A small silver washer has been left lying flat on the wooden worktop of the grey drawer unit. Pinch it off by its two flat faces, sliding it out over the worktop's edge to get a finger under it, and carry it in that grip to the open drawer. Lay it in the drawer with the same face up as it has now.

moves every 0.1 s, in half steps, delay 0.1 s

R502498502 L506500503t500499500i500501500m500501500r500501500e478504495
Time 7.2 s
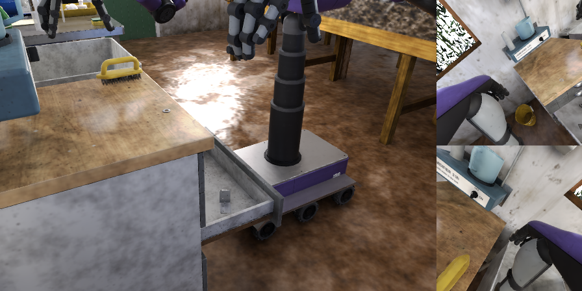C529 R381560568500600500412500453168t526482716i537682718m507683719r478684713l451681680e440557679 L532537433500600500588500547168t526519716i537317718m507317719r478316713l451319680e660535454

L503500508500508502500t500491501i500509501m500509500r500509500l500507504e470516496
L500502518500522500500t500487501i500514501m500512500r500512500l500509505
L494504533500538500500t500485501i500513500m500512500r500512500l500509505
L486504547500552500500t500487500i500512500m500512500r500512500l501509504
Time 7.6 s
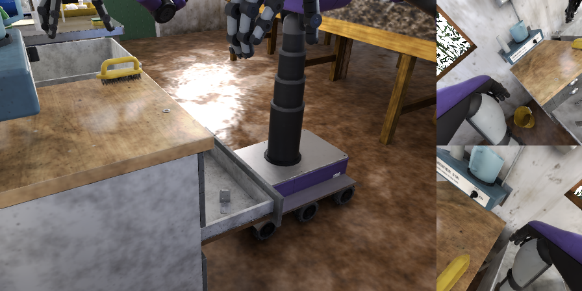C529 R381560568500600500412500453168t526482716i537682718m507683719r478684713l451681680e440557679 L531537435501600499593500537152t527507717i537331720m507327719r478327713l451327684e660536454

L481508554500560500500t500487500i500512500m500512500r500512500l501510504
L477510553502562500500t500488500i500513500m500512500r500512500l500511504
L475514555502560500500t500487500i500512500m500512500r500512500l499513502
L470516557502560498500t500488500i500512500m500512500r500512500l499511500
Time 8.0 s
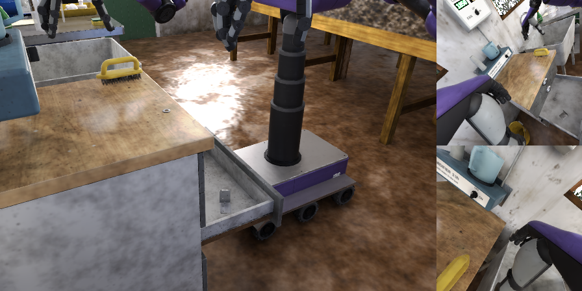C529 R380560568500600500412500453168t526482716i537682718m507683719r478684713l451681680e440557679 L526539446501600498600498492119t527490718i537347719m507343719r478342713l453345692e653539453

L466518558501560494500t500490500i500512500m500512500r500512500l500508499
L462520558497558490500t500490500i500511500m500512500r500512500
L460524557494558487500t500492500i500505500m500510500r500505500l500504500e372504493
L461524555491556489500t500498500i500503500m500505500r500505500e390488494
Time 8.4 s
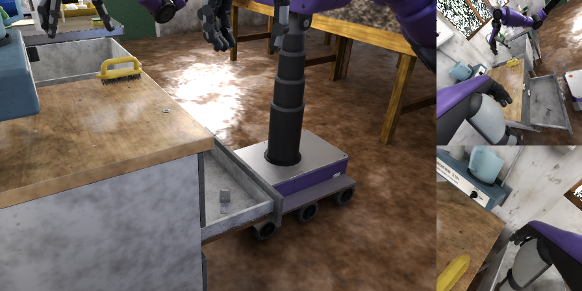C529 R380560568500600500412500453168t526482716i537682718m507683719r478684713l451681680e440557679 L519544458507600495585491448090t527476718i537362719m507359719r478358713l452355691e634542451

L463526556491556491500t500502500i500501500m499500500r500503500e410472494
L463528556489556493500t500498500i500503500m500501500r500503500l500501500e424460494
L461532555489558494500t500497500i500501500e428456497
L461536555488558496500t500496500i500502500e432456499
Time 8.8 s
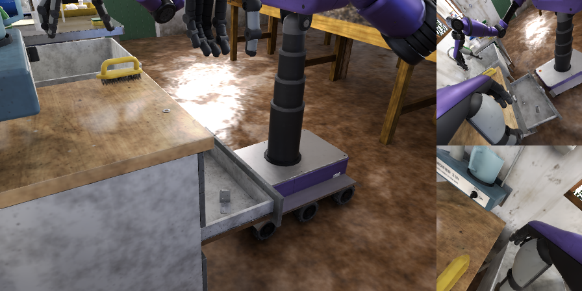C529 R381560568500600500412500453168t526482716i537682718m507683719r478684713l451681680e440557679 L511550468513597482553478418085t527474718i537364719m507362719r478362713l452358691e616535449

L461538553488558498500t499499500i500499500e433456501
L463538552490558501500e441458502
L464540548490558503500e443456505
L462542545487558504500e449454505
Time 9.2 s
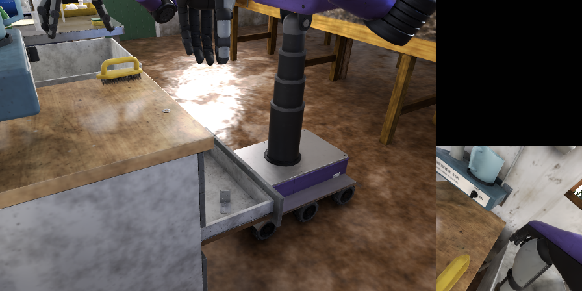C529 R380560568500600500412500453168t526482716i537682718m507683719r478684713l451681680e440557679 L502559478506594467510467406083t526473718i537364719m507363719r478362713l452358691e603524449

L464544544487558506500e451458508
L467544538489558507500e448480511
L467546534489560509500e450504514
L468550530491560509500
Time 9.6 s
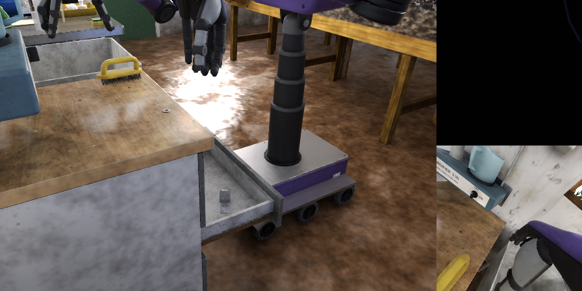C529 R380560569500600500412500453168t526482716i537682718m507683719r478684713l451681680e440557679 L492568486487590458470456415083t526472718i537363719m507363719r478362713l452358691e594514450

L470550526491560509500
L473550523491558511500
L474550517490560513500
L474552511492560513500
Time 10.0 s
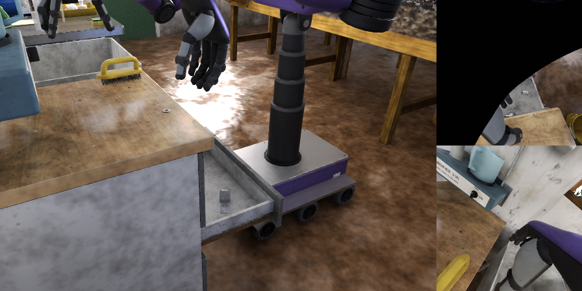C529 R380560568500600500412500453168t526482716i537682718m507683719r478684713l451681680e439557679 L484579491462584462440446441083t526472718i537363719m507363719r478362713l452358691e589518452

L471556506493548511500
L469564504495526509500e491532507
L469560502497508508500e483528510
L478546497
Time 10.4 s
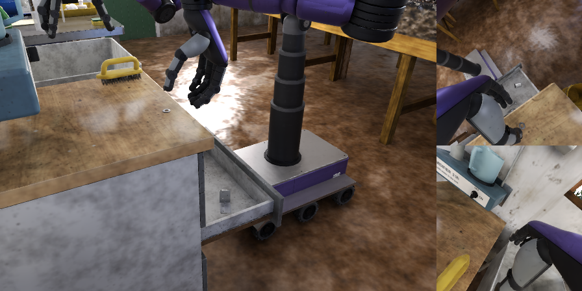C529 R380560568500600500412500453168t526482716i537682718m507683719r478684713l451681680e440557679 L476592493445578471430438464083t526472718i537363719m507363719r478362713l452358691e590524452

L488524496
L498508498
hold
hold
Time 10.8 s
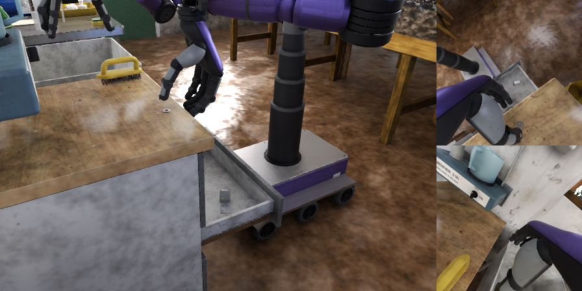C529 R380560568500600500412500453168t526482716i537682718m507683719r478684713l451681680e440557679 L473598492445578470431437464083t526472718i537363719m507363719r478362713l452358691e589527453

hold
hold
hold
L502496502
hold
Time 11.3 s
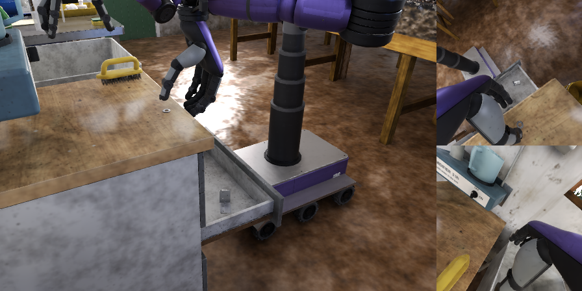C529 R380560568500600500412500453168t526482716i537682718m507683719r478684713l451681680e440557679 L473598492445578471431437464083t526472718i537363719m507363719r478362713l452358691e590527453

L502496502
hold
hold
L504512501
L506528499
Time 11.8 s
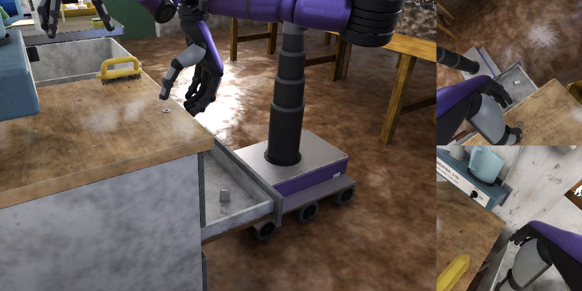C529 R380560568500600500412500453168t526482716i537682718m507683719r478684713l451681680e440557679 L473597492445578471431437464083t526472718i537363719m507363719r478362713l452358691e590526453

L506538499
L504534501
L504522502
L504512502
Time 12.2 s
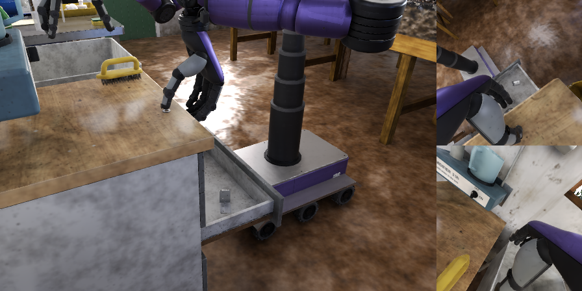C529 R380560568500600500412500453168t526482716i537682718m507683719r478684713l451681680e440557679 L474605492445578470431437464083t526472718i537363719m507363719r478362713l452358691e591530453

L502504502
hold
L502500502t501500500
hold
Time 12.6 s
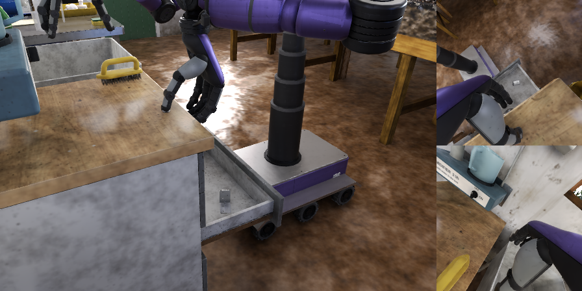C529 R380560568500600500412500453168t526482716i537682718m507683719r478684713l451681680e440557679 L474606492445578470431437464084t526473718i537363719m507363719r478362713l452358691e591530453

hold
L509498505
L519498511
L530498516t500498500
L540500521
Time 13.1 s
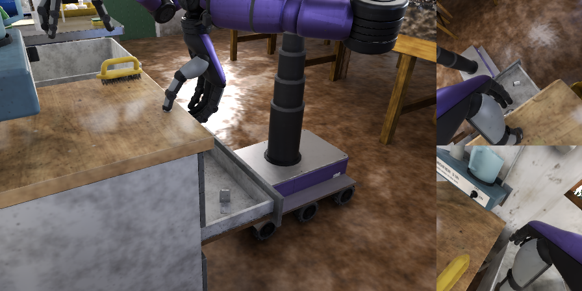C529 R380560568500600500412500453168t526482716i537682718m507683719r478684713l451681680e440557679 L476606493445578470431437464085t526474718i537363719m507363719r478362713l452358691e592531453

L540500521
L534500519t500498500
L524500513
L517498508t500498500
